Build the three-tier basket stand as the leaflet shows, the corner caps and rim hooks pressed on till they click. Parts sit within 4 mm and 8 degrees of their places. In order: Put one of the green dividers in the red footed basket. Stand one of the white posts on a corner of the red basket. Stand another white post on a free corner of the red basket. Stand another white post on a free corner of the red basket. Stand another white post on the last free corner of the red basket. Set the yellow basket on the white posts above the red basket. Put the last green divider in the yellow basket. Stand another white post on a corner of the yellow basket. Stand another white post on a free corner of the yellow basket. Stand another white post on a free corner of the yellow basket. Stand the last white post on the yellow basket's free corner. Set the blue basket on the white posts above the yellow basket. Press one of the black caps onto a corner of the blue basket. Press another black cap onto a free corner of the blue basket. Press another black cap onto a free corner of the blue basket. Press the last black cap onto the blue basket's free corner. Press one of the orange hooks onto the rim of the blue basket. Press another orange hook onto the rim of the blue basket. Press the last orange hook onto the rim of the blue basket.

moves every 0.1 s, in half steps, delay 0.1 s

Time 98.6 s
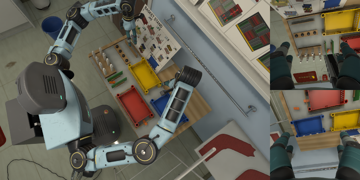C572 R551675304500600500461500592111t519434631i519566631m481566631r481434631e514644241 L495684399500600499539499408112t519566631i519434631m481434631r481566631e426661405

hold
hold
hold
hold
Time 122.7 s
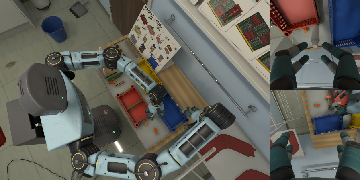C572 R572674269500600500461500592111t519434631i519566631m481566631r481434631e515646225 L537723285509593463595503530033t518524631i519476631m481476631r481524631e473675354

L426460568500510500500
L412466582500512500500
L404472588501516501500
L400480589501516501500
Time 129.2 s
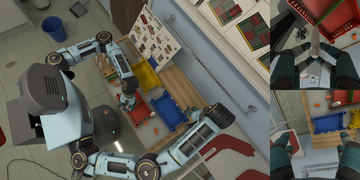C572 R572674269500600500461500592111t519434631i519566631m481566631r481434631e515646225 L495718292491593464598501478016t518516631i519484631m481494628r481507628e461678380

L565506390
L558508400
L548510416
L532516444t500493498
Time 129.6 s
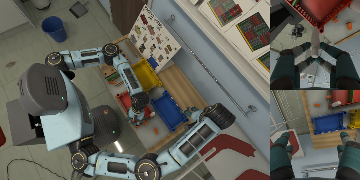C572 R573674269500600500461500592111t519434631i519566631m481566631r481434631e515646225 L506719273491593464598501478016t518516631i519484631m481494628r481507628e471677360

L516522471
L506518491
L500510497m500503499r500497499
hold
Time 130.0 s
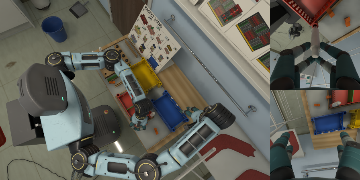C572 R572674269500600500461500592111t519434631i519566631m481566631r481434631e515646226 L510722268492593464598500478017t518517631i519484631m481494628r481507628e473678352

hold
Lt500493498i500512496m500502499r500498499
Li500511496
Lt500494498m500501499r500499499
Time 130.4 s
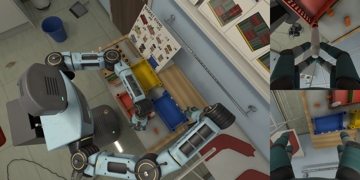C572 R572674269500600500461500592111t519434631i519566631m481566631r481434631e515646225 L510723267492593464598500479017t518517631i519484631m481493628r481507628e473678352

L496498504
hold
hold
L496498501t500492497i500513495m500503498r500497498
Lm500504498r500496498
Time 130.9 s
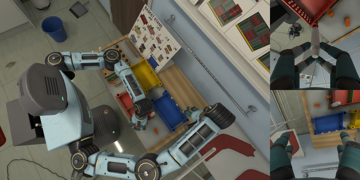C572 R572674269500600500461500592111t519434631i519566631m481566631r481434631e515646225 L510723268492593463598500479017t518517631i519484631m481493628r481507628e473678352

Li500514494
Lt500491497i500515494m500505498r500495498
L497500503i500516494m500506498r500494498
L497504503500500503500t500490497
L496506504
L496508501t500491497
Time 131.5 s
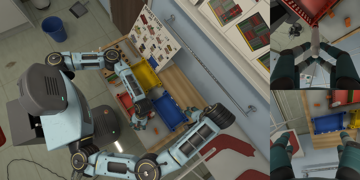C572 R572674269500600500461500592111t519434631i519566631m481566631r481434631e515646225 L510723268492593463598500479016t518517631i519484631m481494628r481506628e473678352

L496510501t500492497i500515494m500504498r500496498
L496510501t500493498i500513495m500503499r500497499
L496510501m500502499r500498499
L497510503i500512495
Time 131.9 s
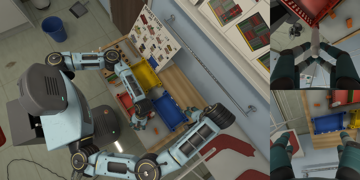C572 R572674269500600500461500592111t519434631i519566631m481566631r481434631e515646225 L510725268491593463598501479016t518517631i519484631m481494628r481507628e473679352

L499512501t500494498i500511496m500501499r500499499
L497512500
L497512500
L496510501t500493498
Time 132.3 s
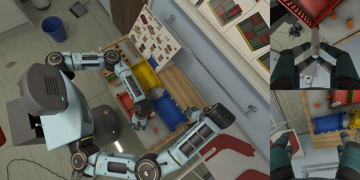C572 R572674269500600500461500592111t519434631i519566631m481566631r481434631e515646225 L510727268491593463598501479017t518517631i519484631m481493628r481507628e472680352

L496510501i500513495m500503499r500497499
L496510501t500492497
L496508501
hold
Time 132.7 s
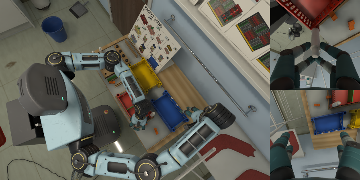C572 R572674269500600500461500592111t519434631i519566631m481566631r481434631e515646225 L510729268491593463598501479016t518517631i519484631m481493628r481507628e472681352

hold
L497498500i500514494m500504498r500496498
L499498501
hold
Lt500491497
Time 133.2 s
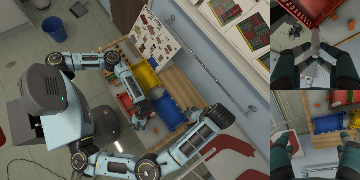C572 R572674269500600500461500592111t519434631i519566631m481566631r481434631e515646225 L510729268491593464598501479016t518517631i519485631m481494628r481507628e472681352

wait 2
Lt500494498i500511496m500503499r500497499
Lt500498500i500504499m500501500r500499500
Lt500501500i500499500m500499500r500501500
Lt500503500i500497500m500497500r500503500
Lt500505500i500495500m500495500r500505500
Lt500508500i500492500m500488502r500512502
Lt500504500i500494500m500487502r500513502
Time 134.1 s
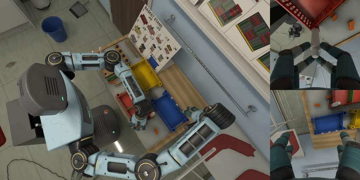C572 R572674269500600500461500592111t519434631i519566631m481566631r481434631e515646225 L510729268491593464598501479022t518520631i519482631m481491628r481509628e472681352

Lm500489502r500511502
Li500499500m500493502
L496486501m500496501r500504501
L496470501
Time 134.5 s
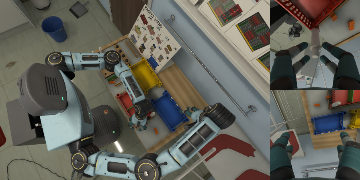C572 R572674269500600500461500592111t519434631i519566631m481566631r481434631e515646225 L510729268491593464598501479032t518524631i519476631m481480630r481521630e472681352

L496452501m500498500
L493444507r500502500
L484444531500498500500
L470450560500494500500
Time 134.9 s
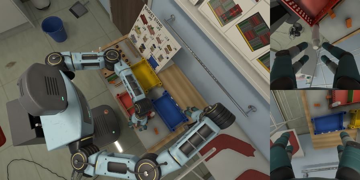C572 R572674269500600500461500592111t519434631i519566631m481566631r481434631e515646225 L509722268491593464598501479032t518524631i519476631m481476631r481523631e473678353

L458458590501492499500
L450462607501490501500
L444470616501488501500
L444474616501486501500
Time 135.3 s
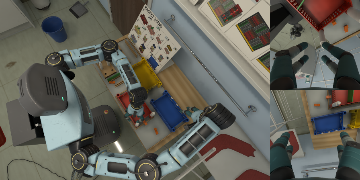C572 R572674269500600500461500592111t519434631i519566631m481566631r481434631e515646226 L503714282494593463599500483032t518524631i519476631m481476631r481525631e468675367

L444480616501486501500
L443484617503486503500
L443490620503484503500
L443494620503484503500
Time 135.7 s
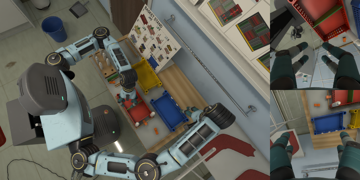C572 R572674269500600500461500592111t519434631i519566631m481566631r481434631e515646225 L494710303498593463600499493032t518524631i519476631m481476631r481525631e456674387

L443500620500484503500
L444502618501484501500
L444508618501484501500
L444512618501484501500
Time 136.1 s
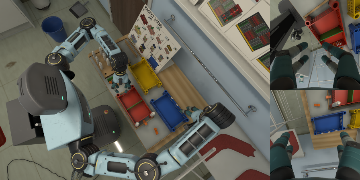C572 R572674269500600500461500592111t519434631i519566631m481566631r481434631e515646225 L484709324502593463600499503032t518524631i519476631m481476631r481525631e436675402

L443516617500484503500
L443520617500482503500
L444526616501484501500
L447532616501484501500
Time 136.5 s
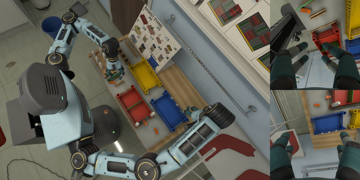C572 R572674270500600500461500592111t519434631i519566631m481566631r481434631e515646225 L475712345506593463599500514032t518524631i519476631m481476631r481525631e410675409

L445538614501486501500
L447542613501486501500
L448550608501486501500
L449556601501488501500
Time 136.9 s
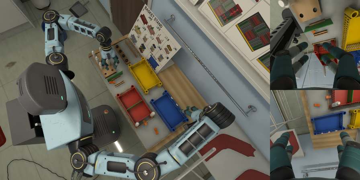C572 R572674270500600500461500592111t519434631i519566631m481566631r481434631e515646226 L466718366509593464597500523032t518524631i519476631m481476631r481525631e387671407

L459560583501490501500
L469562561501492501500
L482566533
L492566514
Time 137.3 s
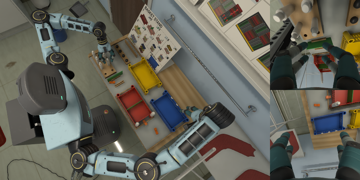C572 R572674270500600500461500592111t519434631i519566631m481566631r481434631e515646226 L458729382511593464595500530032t518524631i519476631m481476631r481525631e376667403

L496556501
L497540497
L497522497
hold
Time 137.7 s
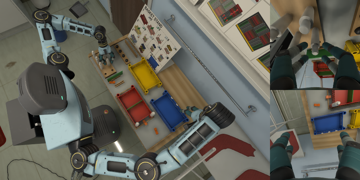C572 R572674270500600500461500592111t519434631i519566631m481566631r481434631e515646226 L458740384511593464595500531032t518524631i519476631m481476631r481525631e377668403

hold
hold
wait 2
L501498496
hold
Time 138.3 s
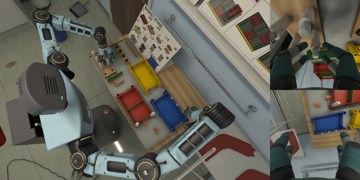C572 R572674270500600500461500592111t519434631i519566631m481566631r481434631e515646226 L457741384511593465595500531032t518524631i519476631m481476631r481525631e377668403

L501498496
hold
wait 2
Lt500495500i500505500m500510500r500490500
hold
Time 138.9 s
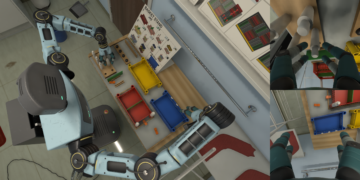C572 R572674270500600500461500592111t519434631i519566631m481566631r481434631e515646226 L458741384511593465595500531032t518524631i519476631m481476631r481525631e378668404

Lt500495500i500505500m500505500r500494500
Lt500495500i500505500m500504500r500496500
Lt500495500i500505500
Lt500498499i500504499m500504499r500496499
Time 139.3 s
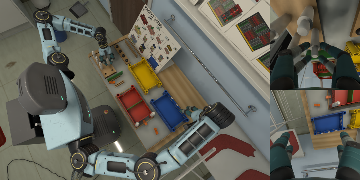C572 R572674270500600500461500592111t519434631i519566631m481566631r481434631e515646226 L458741384511593465595500531021t518518631i519481631m481483631r481517631e378668404

Lt500492497i500514495m500514495r500486495
Lt500486494i500524489m500523489r500478490
L497492497t500485494r500480490
L497476497i500522490m500514493r500487493
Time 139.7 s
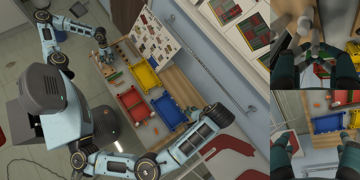C572 R572674270500600500461500592111t519434631i519566631m481566631r481434631e515646226 L458741384511593465595500531016t518516630i519484631m481495628r481506627e378668404

L501460496t500487495i500519492m500511495r500489495
L507448490t500488496i500518493m500509496r500491496
L521438476500504500500t500489496i500517493m500508496r500492496
L542426454500508500500t500490497i500516494r500493497
